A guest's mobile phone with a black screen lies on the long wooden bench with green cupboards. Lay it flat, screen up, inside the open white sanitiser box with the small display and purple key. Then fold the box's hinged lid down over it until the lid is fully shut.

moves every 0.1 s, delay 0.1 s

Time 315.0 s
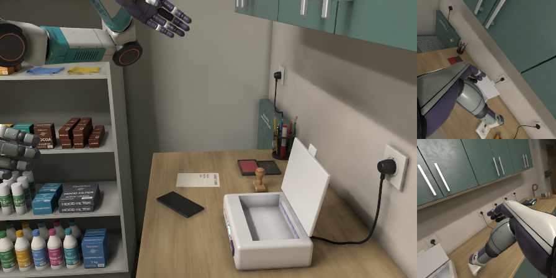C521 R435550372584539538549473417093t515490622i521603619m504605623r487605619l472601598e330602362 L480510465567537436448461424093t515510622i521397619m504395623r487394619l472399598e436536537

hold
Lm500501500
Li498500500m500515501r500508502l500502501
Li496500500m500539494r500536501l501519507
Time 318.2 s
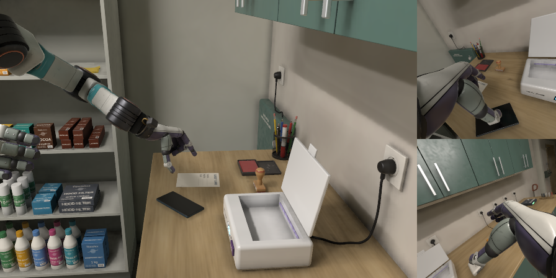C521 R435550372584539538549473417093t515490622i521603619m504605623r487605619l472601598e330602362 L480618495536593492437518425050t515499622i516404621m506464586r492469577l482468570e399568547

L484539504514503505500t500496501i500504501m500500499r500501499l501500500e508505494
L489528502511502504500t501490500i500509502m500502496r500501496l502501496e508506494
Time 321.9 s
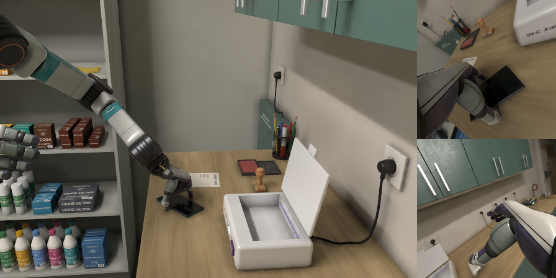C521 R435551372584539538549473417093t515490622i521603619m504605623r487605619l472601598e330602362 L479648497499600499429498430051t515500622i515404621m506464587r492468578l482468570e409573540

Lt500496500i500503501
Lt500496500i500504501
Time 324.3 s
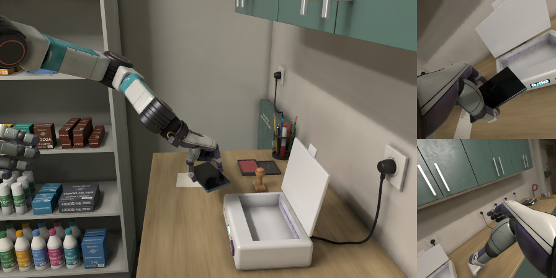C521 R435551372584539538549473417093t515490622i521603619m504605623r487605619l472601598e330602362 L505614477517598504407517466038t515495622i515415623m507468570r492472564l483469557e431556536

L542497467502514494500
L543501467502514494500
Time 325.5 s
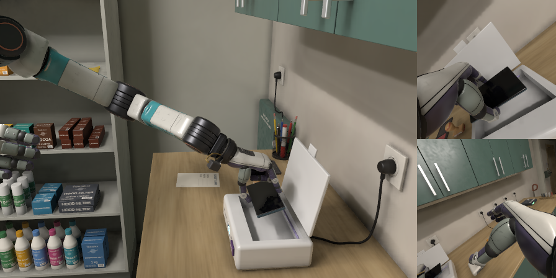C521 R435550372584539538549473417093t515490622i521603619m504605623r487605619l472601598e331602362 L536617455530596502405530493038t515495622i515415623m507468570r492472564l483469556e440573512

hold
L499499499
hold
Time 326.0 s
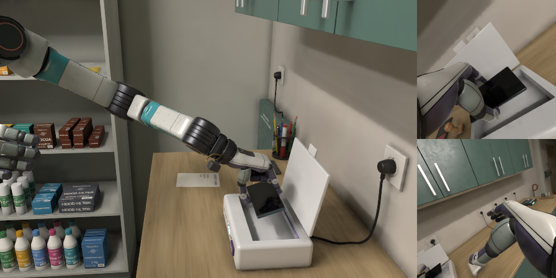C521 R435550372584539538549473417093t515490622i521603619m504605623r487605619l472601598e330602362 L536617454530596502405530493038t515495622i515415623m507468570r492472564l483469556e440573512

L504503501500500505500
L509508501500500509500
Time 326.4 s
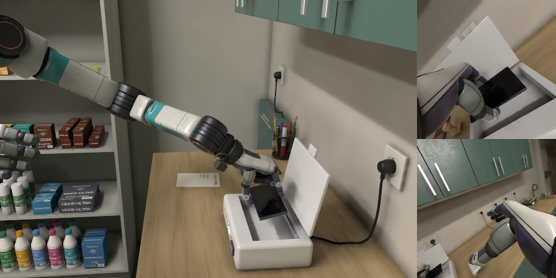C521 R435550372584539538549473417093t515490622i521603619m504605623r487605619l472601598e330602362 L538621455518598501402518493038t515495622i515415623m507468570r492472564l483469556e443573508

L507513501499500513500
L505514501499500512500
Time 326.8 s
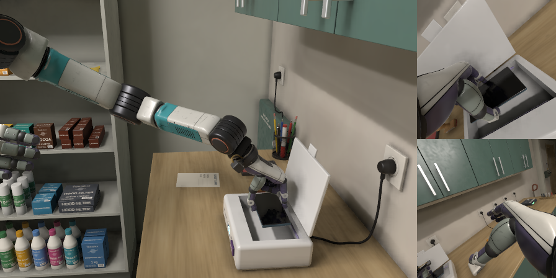C521 R435550372584539538549473417093t515490622i521603619m504605623r487605619l472601598e331602362 L540628455500600500400500493038t515495622i515415623m507468570r492472564l483469556e447572500

L500517500500500503500
L500518501
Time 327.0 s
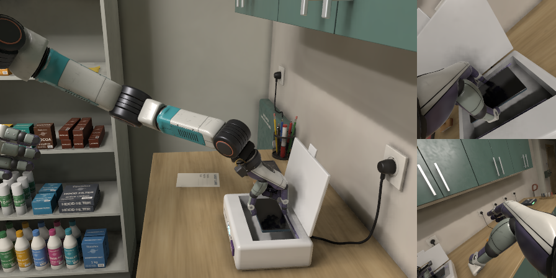C521 R435550372584539538549473417093t515490622i521603619m504605623r487605619l472601598e331602362 L540632455497600500400497493038t515495622i515415623m507468570r492472564l483469556e447573497

L500517500
L499516500
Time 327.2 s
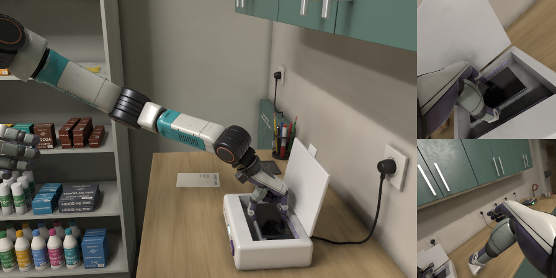C521 R435550372584539538549473417093t515490622i521603619m504605623r487605619l472601598e331602362 L540636455497600500400497493038t515495622i515415623m507468570r492472564l483469556e447575496

L499512500
L499508500
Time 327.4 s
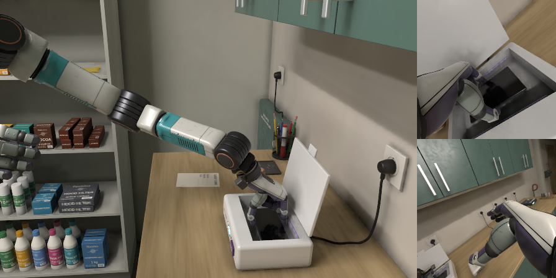C521 R435550372584539538549473417093t515490622i521603619m504605623r487605619l472601598e331602362 L540639455498600500400498493038t515495622i515415623m507468570r492472564l483469556e446576495

hold
hold
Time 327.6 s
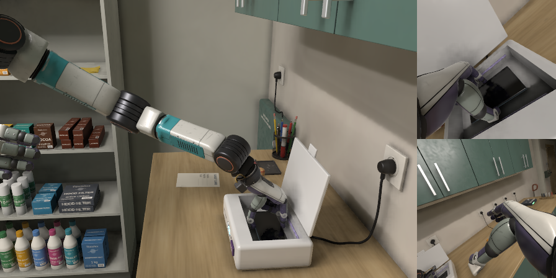C521 R435550372584539538549473417093t515490622i521603619m504605623r487605619l472601598e331602362 L540640455498600500400498493039t515495622i515415623m507468570r492472564l483469556e446576494

L500500501t501489500i500508501
L500499501t500496500i500503500
Lt500501500i500499500r500499500
Lr500500501
Lt500501500i500499500r500501500e501496502
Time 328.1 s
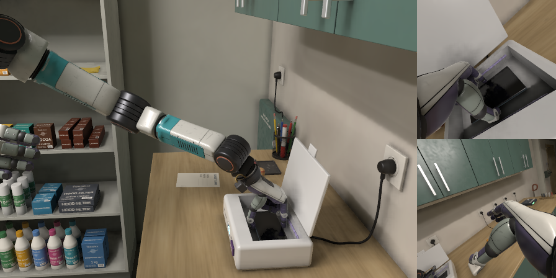C521 R435550372584539538549473417093t515490622i521603619m504605623r487605619l472601598e330602362 L540640455498600500400498493041t515496622i515413623m507468570r492471565l483469557e446576494

L499497500t500501500r500500499
L500490500t500503500i500497500r500500499
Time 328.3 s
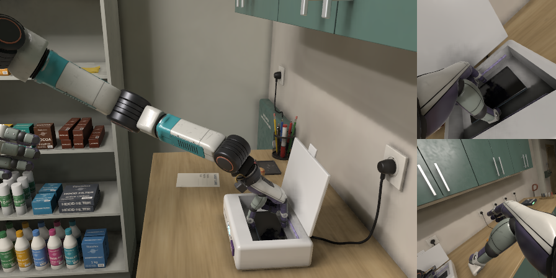C521 R435550372584539538549473417093t515490622i521603619m504605623r487605619l472601598e330602362 L540639455498600500400498493042t515497622i515413623m507468570r492472565l483469557e447575495

L499485500t500505500i500493499m500499505r500500503l500501504
L500479500t500503500i500494499m500498509l500500504
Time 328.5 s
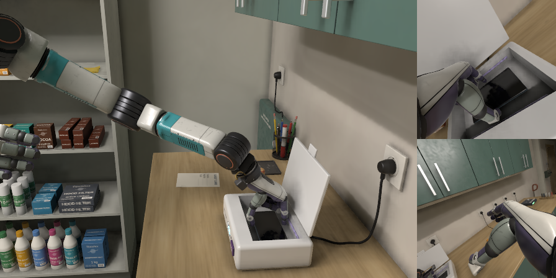C521 R435550372584539538549473417093t515490622i521603619m504605623r487605619l472601598e330602362 L540636455498600500400498493046t515499622i515410622m507468572r493472566l483469558e447574496

L499476500t499500500m500497512r499498508l500500509
L499471499500500498500t500498500m500497509r499498507l500500505
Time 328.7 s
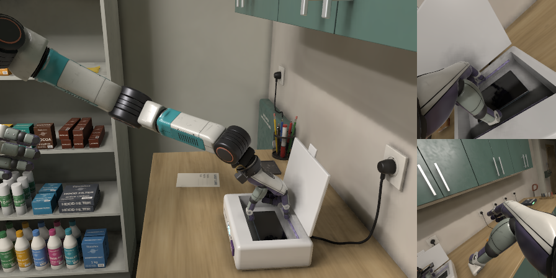C521 R435550372584539538549473417093t515490622i521603619m504605623r487605619l472601598e330602362 L540631455498600500400498493049t515501622i515406621m507466579r492471570l483469562e447572498

L499467499500501495500m500498507r499499505l500500506
L499460498500502491500r500499503l500500504
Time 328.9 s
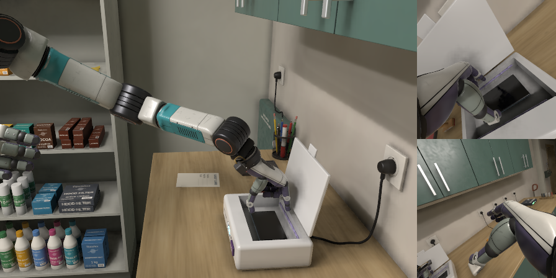C521 R435550372584539538550473417093t515490622i521603619m504605623r487605619l472601598e330602362 L540624455502600500400502494049t515499622i515406621m507465584r492470574l483469565e447571501

L500455497500503488500m500499502r500499503l500500504
L502453497500503487500l500499502
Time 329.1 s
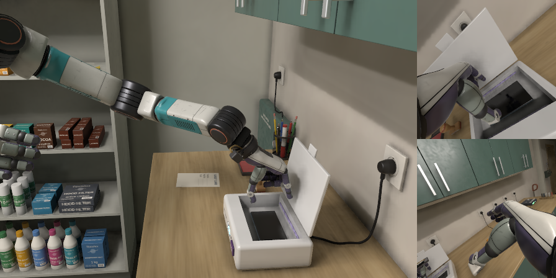C521 R435550372584539538550473417093t515490622i521603619m504605623r487605619l472601598e330602362 L540617454508600500400508495049t515499622i515406621m507465586r492470576l482469567e447570504

L504453498501503486500r500499502l500499502
L507454499501503486500
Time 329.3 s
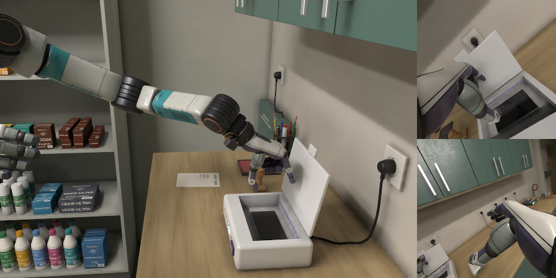C521 R435550372584539538550473417093t515490622i521603619m504605623r487605619l472601598e330602362 L542604454521598500402521498049t515499622i515406621m507464586r492469578l482469569e446566509

L508457500500503488500l500499502e502486511
L508465500500502490500
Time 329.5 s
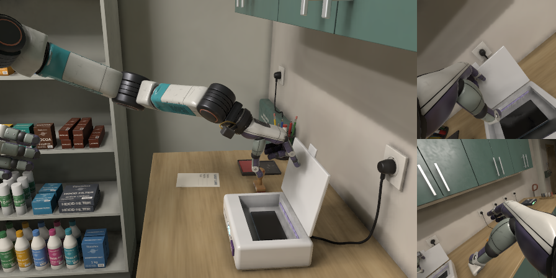C521 R435550372584539538549473417093t515490622i521603619m504605623r487605619l472601598e330602362 L544594454531595500405531500049t515499622i515406621m507464586r492468578l482468570e446563512

L506474500500502492500
L504486500
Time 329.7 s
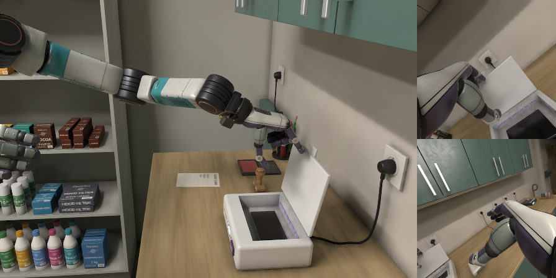C521 R435550372584539538549473417093t515490622i521603619m504605623r487605619l472601598e330602362 L546588453536593500407536502049t515499622i515406621m507464586r492468578l482468570e447562513

hold
hold
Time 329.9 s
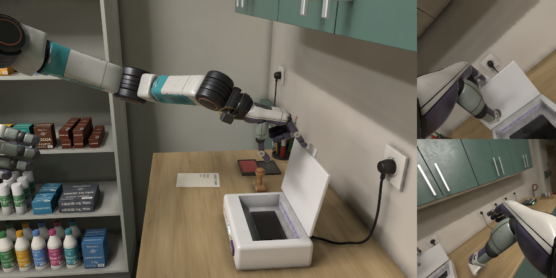C521 R435550372584539538549473417093t515490622i521603619m504605623r487605619l472601598e330602362 L546587454537593499407537502049t515499622i515406621m507464586r492468579l482468570e447561513

hold
hold
Lt516493502i501493498m499497507r499500501
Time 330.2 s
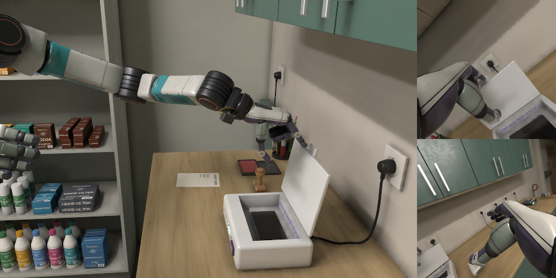C521 R435550372584539538549473417093t515490622i521603619m504605623r487605619l472601598e330602362 L546587454537593499407537502049t515499622i515406621m507464586r492468579l482468570e447561513

Lt544467496i504476491m498475529r498493515l499499505
Lt555441480i508463480m497428534r493454539l492481526
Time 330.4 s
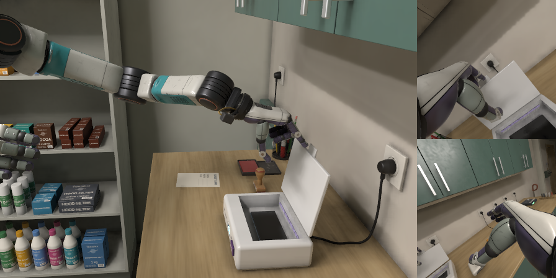C521 R435550372584539538549473417093t515490622i521603619m504605623r487605619l472601598e330602362 L546587454537593499407537502047t536489624i517396618m505458599r491467583l482468572e447561513

Lt536424461i509463473m499404509r493416529l481444529
Lt496427455i507477480m500418481r494408499l477423508
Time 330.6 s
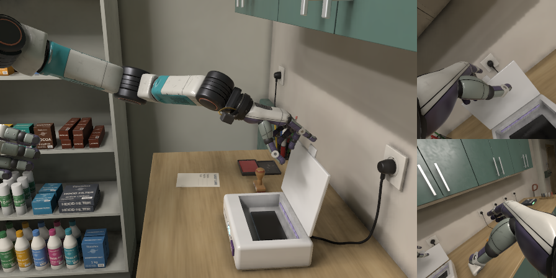C521 R435550372584539538549473417093t515490622i521603619m504605623r487605619l472601598e330602362 L546587454537593499407537502046t576443604i523369602m504395623r485424618l474446598e447561513

Ll486438488
Lt487483489i501501501m500489491r499476484l494472485
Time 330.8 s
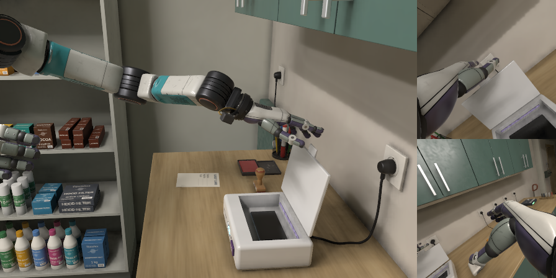C521 R435550372584539538549473417093t515490622i521603619m504605623r487605619l472601598e330602362 L546587454537593499407537502029t564402577i526360593m504356603r483370604l459393594e447561513

Lt495497499i500506506m500502503r500491491l500493494
Lt501502502i499524516m500516512r500502501l501501500
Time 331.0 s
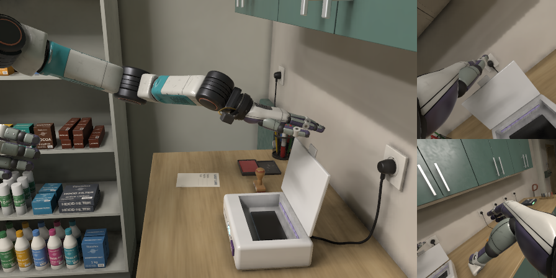C521 R435550372584539538549473417093t515490622i521603619m504605623r487605619l472601598e330602362 L546587454537593499407537502025t560399575i526363596m504356603r483364598l459386588e447561513

Lt503503503i498535516m501534515r502522512l504511507
Lt504505503i498538509m501542510r503539514l506525510
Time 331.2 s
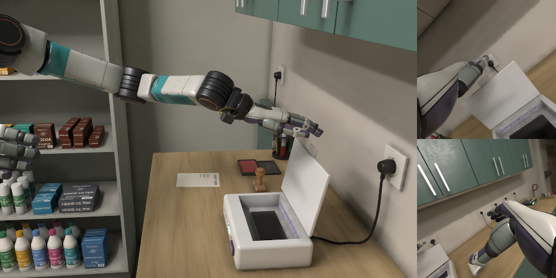C521 R435550372584539538549473417093t515490622i521603619m504605623r487605619l472601598e330602362 L546587454537593499407537502007t561400577i525383609m504373614r484371603l461390590e447561513

Lt503504503i499525502m500534503r503537509l506530507
Lm500518499r502527501l504525501
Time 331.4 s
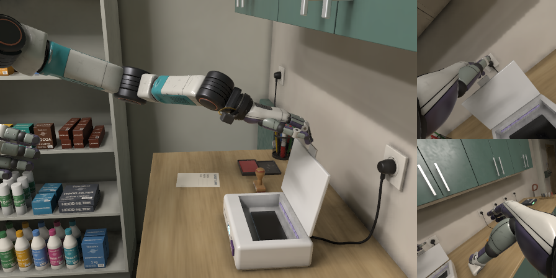C521 R435550372584539538549473417093t515490622i521603619m504605623r487605619l472601598e330602362 L546587454537593499407537502000t563403579i524405611m505400617r486399612l465410598e447561513

Li500507499m500507498
hold
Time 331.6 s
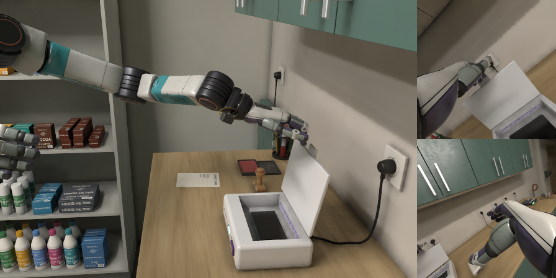C521 R435550372584539538549473417093t515490622i521603619m504605623r487605619l472601598e330602362 L546587454537593499407537502000t564404580i524409611m505406616r487411611l467422596e447561513

L501498501
L509494501
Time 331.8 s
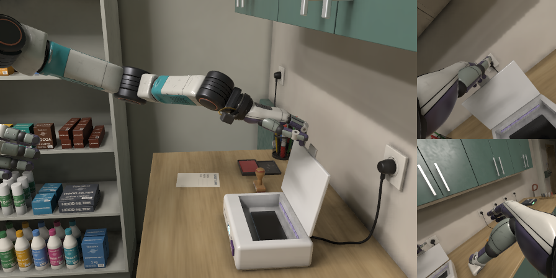C521 R435550372584539538549473417093t515490622i521603619m504605623r487605619l472601598e330602362 L546587454537593499407537502000t564404580i524411610m505407616r487413611l467423596e447561513

L519491501
L524496501
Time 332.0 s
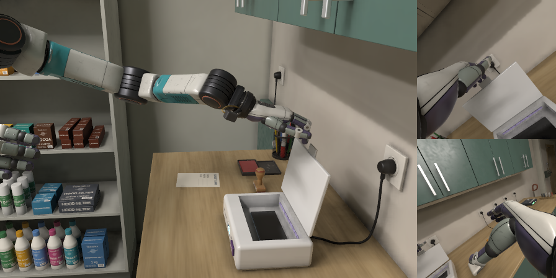C521 R435550372584539537549473417093t515490622i521603619m504605623r487605619l472601598e330602362 L550586454537593499407537502000t564404580i524412610m505407616r487413611l467423596e449561510

L525503503
L521513502
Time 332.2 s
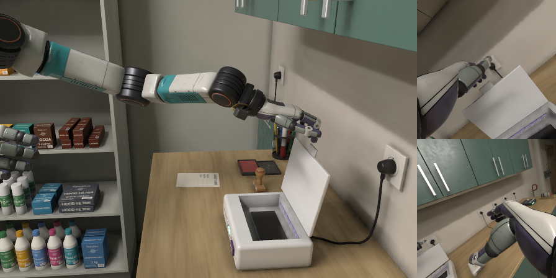C521 R435550372584539537549473417093t515490622i521603619m504605623r487605619l472601598e330602362 L556586454537593499407537502000t564404580i524412610m505407616r487413611l467423596e450561505

L516519502
L506521502
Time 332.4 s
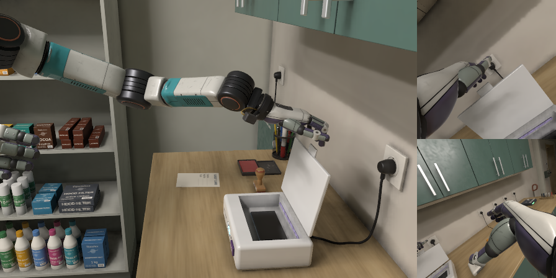C521 R435551372584539538549473417093t515490622i521603619m504605623r487605619l472601598e330602362 L560590454537593499407537502000t564404580i524412610m505407616r487413611l467423596e451563502

L495518501
L486511500
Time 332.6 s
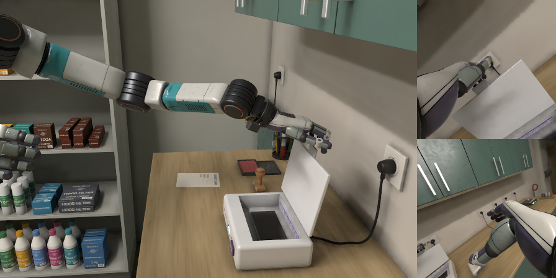C521 R435550372584539538550473417093t515490622i521603619m504605623r487605619l472601598e330602362 L559595455537593499407537502000t564404580i524412610m505407616r487413611l467423596e450564502

L480503499
L473499497
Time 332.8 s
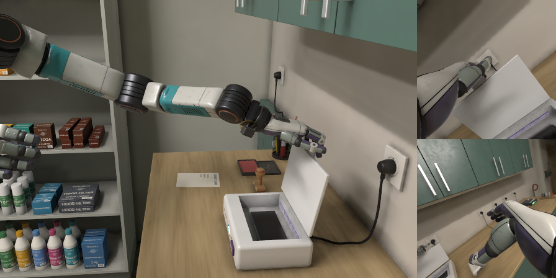C521 R435550372584539538550473417093t515490622i521603619m504605623r487605619l472601598e330602362 L556595455537593499407537502000t564404580i524411610m505407616r487413611l467423596e449565504

L468498496
L462500497i499500499e488495526
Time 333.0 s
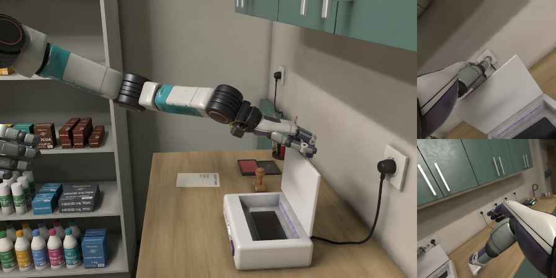C521 R435550372584539538550473417093t515490622i521603619m504605623r487605619l472601598e330602362 L548595454537593499407537502000t564404580i524411610m505407616r487413611l467423596e446565510

L457504497
L455510497500500501500
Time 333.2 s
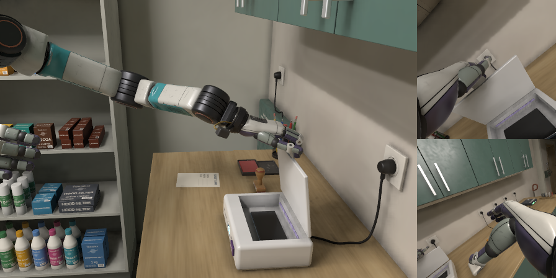C521 R435550372584539538550473417093t515490622i521603619m504605623r487605619l472601598e330602362 L539596453538593499407538502000t564404580i523411609m505407616r487413611l467423596e443564517

L456515497500500502500i500501500
L459521497
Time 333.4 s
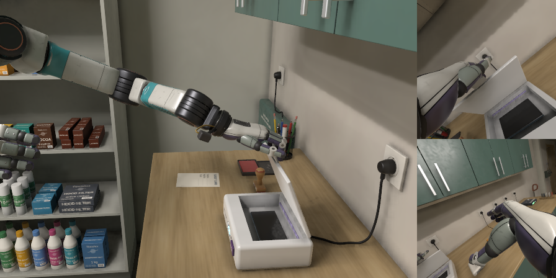C521 R435550372584539538550473417093t515490622i521603619m504605623r487605619l472601598e330602362 L529599453537593499407537502000t564404580i523411609m505407616r487413611l467423596e440564521

L462526497
L466530497500500502500i500501500
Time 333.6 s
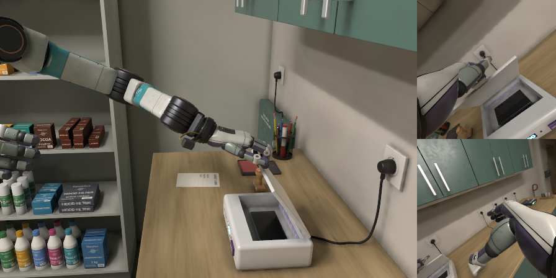C521 R435550372584539538550473417093t515490622i521603619m504605623r487605619l472601598e330602362 L523603452537593499407537502000t564404580i523411609m505407616r487413611l467424596e438564523

L470534498e488511505
L475539498e488514501
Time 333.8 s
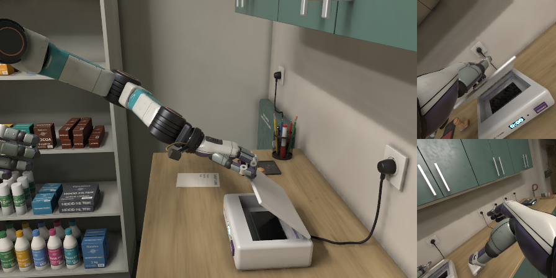C521 R435550372584539538550473417093t515490622i521603619m504605623r487605619l472601598e330602362 L514612452535594499406535502000t564404580i523411609m505407616r487413611l467424596e434568525

L480540498500500501500
L486537499
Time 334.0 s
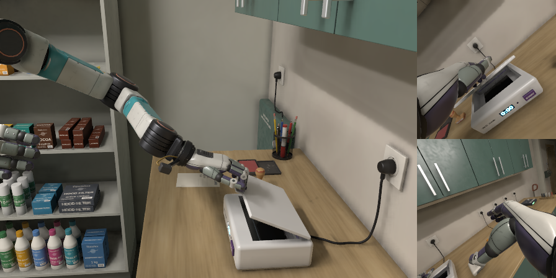C521 R435550372584539538549473417093t515490622i521603619m504605623r487605619l472601598e330602362 L510621451535594499406535502000t564404580i523412609m505407616r487413611l467424596e431572525

L491532500
L495523500
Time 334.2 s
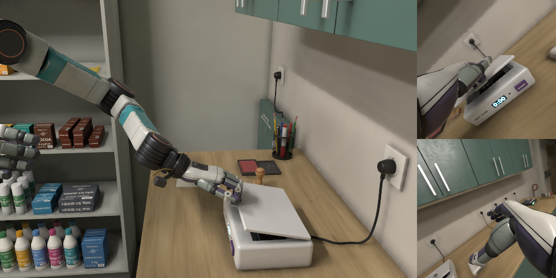C521 R435550372584539538549473417093t515490622i521603619m504605623r487605619l472601598e330602362 L508628451535594499406535501000t564404580i523412609m505407616r487413611l467424596e429575524

L497514500
L499509500
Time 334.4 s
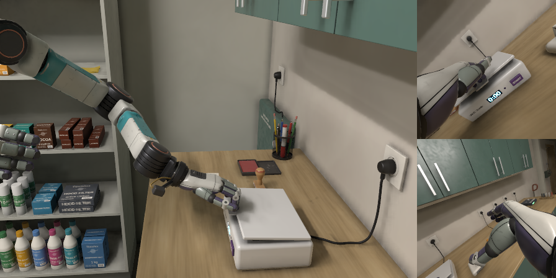C521 R435550372584539538549473417093t515490622i521603619m504605623r487605619l472601598e330602362 L507631451535594499406535502000t564404580i523412609m505407615r487413611l467424596e428577523

L499508500
L500505500
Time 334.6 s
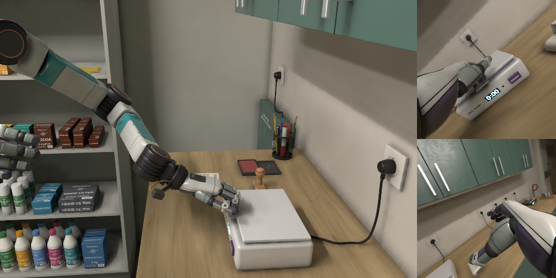C521 R435550372584539538549473417093t515490622i521603619m504605623r487605619l472601598e330602362 L507633451535594499406535502000t564404580i523412609m505407615r487413611l467424596e427578522

hold
Lm500501501
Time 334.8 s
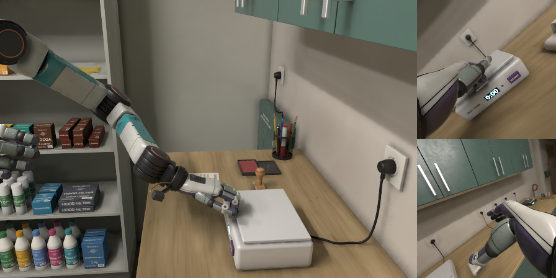C521 R435550372584539538549473417093t515490622i521603619m504605623r487605619l472601598e330602362 L507633451535594499406535502000t564404580i523412609m505406615r487413611l467424596e427578522

hold
L500500500
L499491501m500501501
L497480501e507486508
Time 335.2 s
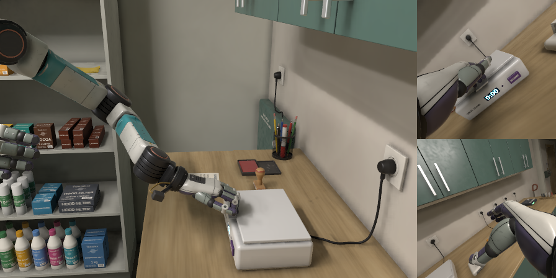C521 R435550372584539538549473417093t515490622i521603619m504605623r487605619l472601598e330602362 L507633451535594499406535501000t564404580i523412609m505407616r487413611l467424596e427578523

L492468502
L485462502
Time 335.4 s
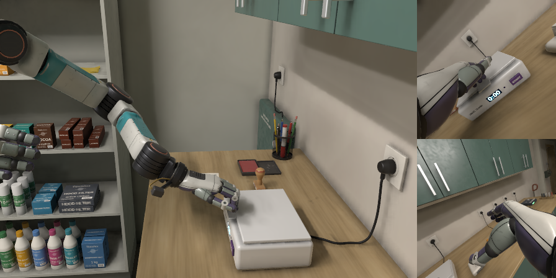C521 R435551372584539538550473417093t515490622i521603619m504605623r487605619l472601598e330602362 L506628451535594499406535501000t564404580i523412609m505408616r487413611l467424596e429573525

L478462504
L472466505
